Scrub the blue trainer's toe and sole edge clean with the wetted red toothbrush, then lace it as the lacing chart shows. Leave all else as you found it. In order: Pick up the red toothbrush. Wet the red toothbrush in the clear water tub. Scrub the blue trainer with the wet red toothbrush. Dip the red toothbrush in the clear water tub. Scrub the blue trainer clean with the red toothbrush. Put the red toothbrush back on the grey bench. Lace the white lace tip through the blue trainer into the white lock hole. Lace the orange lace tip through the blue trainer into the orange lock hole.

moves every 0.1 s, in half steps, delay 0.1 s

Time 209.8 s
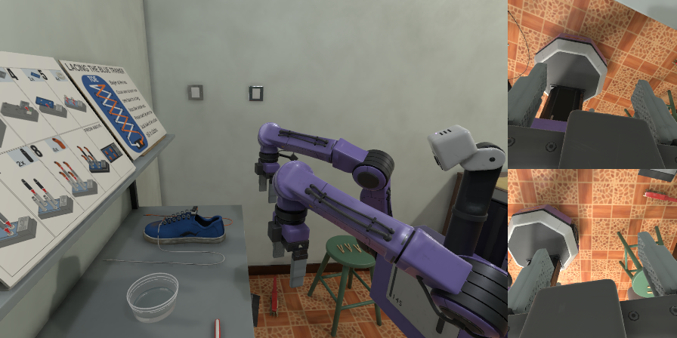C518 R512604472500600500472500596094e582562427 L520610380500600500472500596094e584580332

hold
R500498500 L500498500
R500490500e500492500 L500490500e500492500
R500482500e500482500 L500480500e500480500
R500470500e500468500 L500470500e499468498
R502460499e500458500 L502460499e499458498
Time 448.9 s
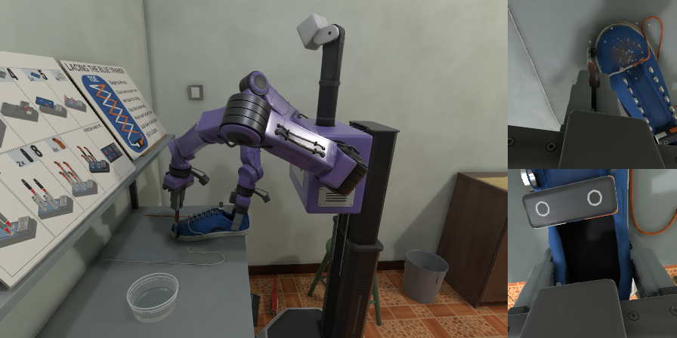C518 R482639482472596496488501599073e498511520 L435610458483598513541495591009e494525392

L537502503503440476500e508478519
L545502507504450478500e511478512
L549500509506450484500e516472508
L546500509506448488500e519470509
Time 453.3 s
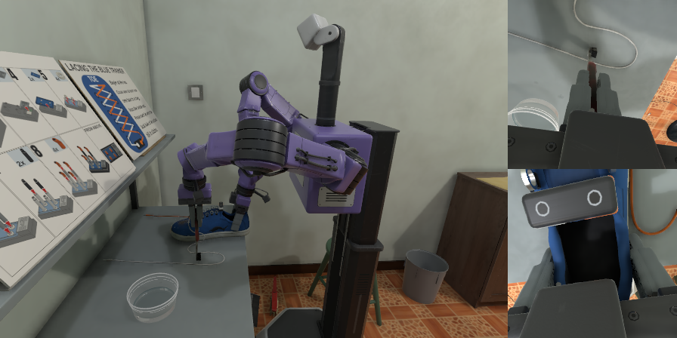C518 R482639482472596496488501599073e498511520 L456615438499600504599500513010e501533370

L498526497e487512509
L499520498
L499516498497500500500
hold
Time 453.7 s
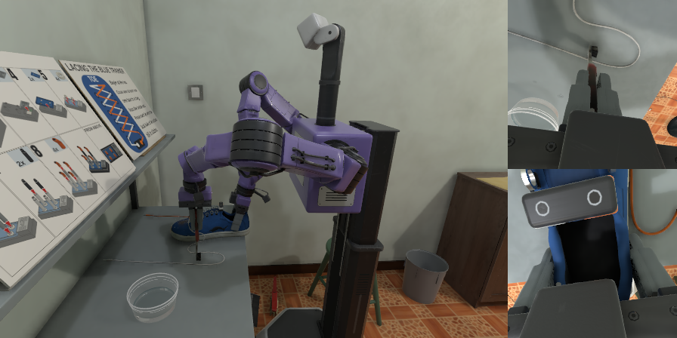C518 R482639482472596496488501599073e498511520 L456618437500600501599500513010e500534371

L497508500499500498500
hold
hold
hold
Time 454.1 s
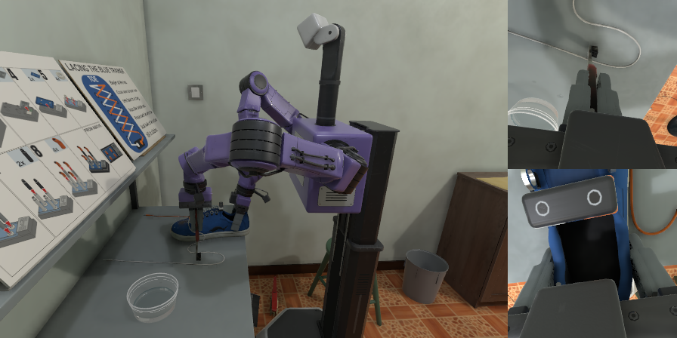C518 R482639482472596496488501599073e498511520 L456618437500600500599500513010e499534372

hold
L497504500500500500490
L497502500
hold
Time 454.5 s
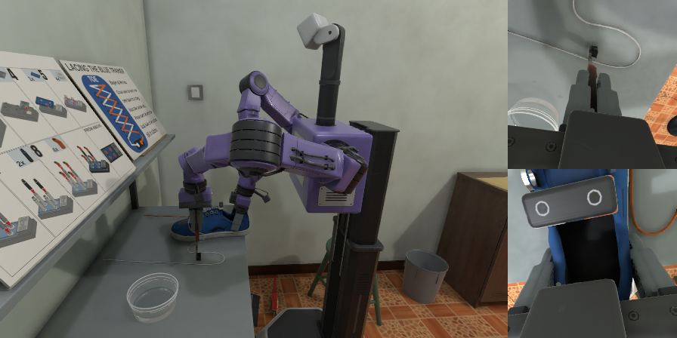C518 R482639482472596496488501599073e498511520 L456618437500600500599500513010e499534372

L497498500
L497484500
L497466500
L497452500
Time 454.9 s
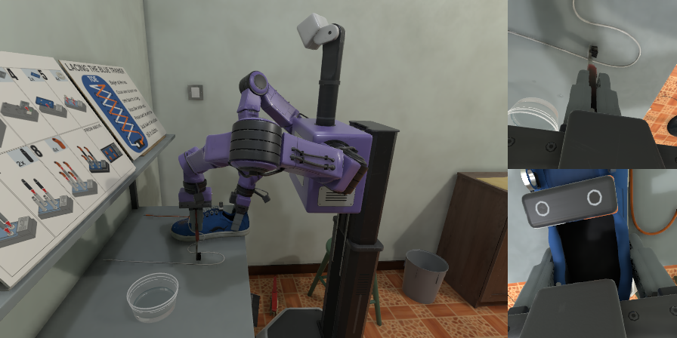C518 R482639482472596496488501599073e498511520 L456618437500600500599500513009e500534372

L497450500
L497464500
hold
hold
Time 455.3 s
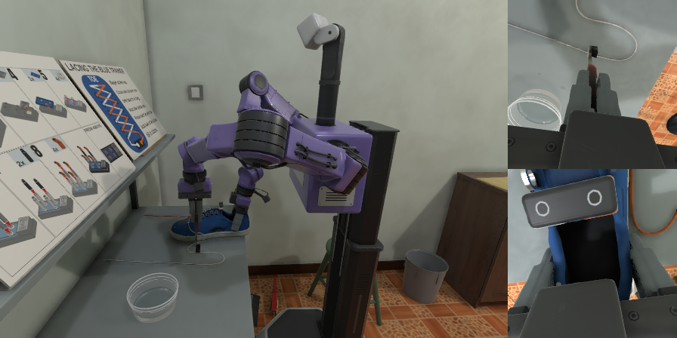C518 R482639482472596496488501599073e498511520 L456610437499600500599501513009e502530371

L497500500
hold
hold
L500458480501482504500e526484481
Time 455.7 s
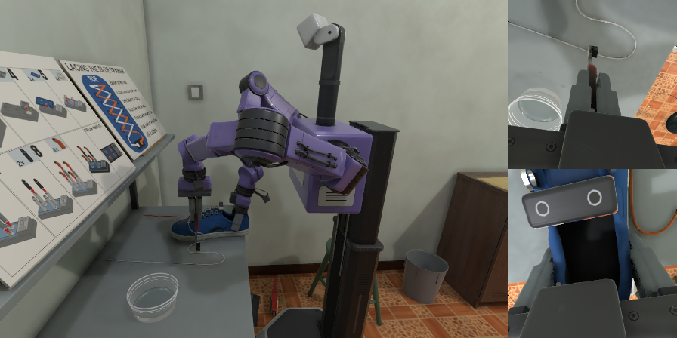C518 R482639482472596496488501599073e498511520 L456609437500600500599500513009e502530372

L501420457500464510500e552468463
L501414418500450514500e577470440
L500442387500446517500e587490425
L495472363502444516500e594516415
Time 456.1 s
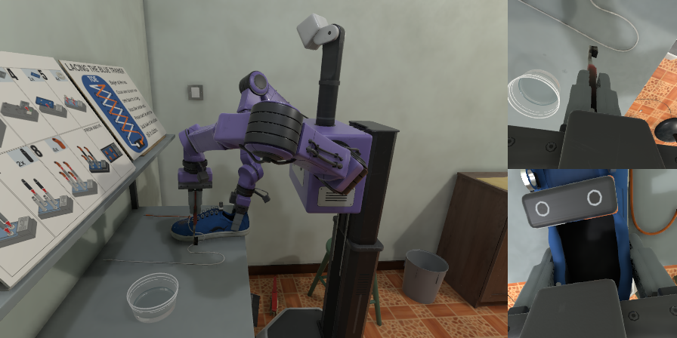C518 R482639482472596496488501599073e498511520 L456599431494600500596505529009e509526366

L494484354502444516500e595534417
L494490351503444518500
L494494351504444516500
L494496351506446518500
